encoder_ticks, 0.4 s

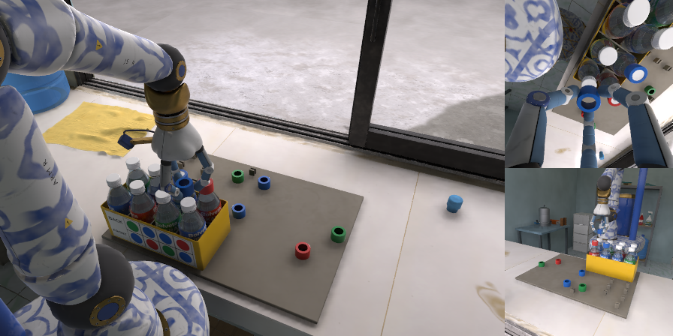R joints 7 -9 30 131 5 57 3, 316 119 229, 0 0 -100, 96 29 0, 32, tips 0 -24 146, 21 12 146, -21 12 146. Torso joints 589. Base. Camera -18 -388 748, 56 54 -63, 67 -74 -3
2130,1947,2384,3537,2106,2695,2077,32,0,-24,146,21,12,146,-21,12,146,589,0,0,2048

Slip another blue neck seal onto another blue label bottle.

2130,1993,2391,3567,2092,2631,2090,18,0,-17,144,11,6,142,-11,6,142,589,0,0,2048
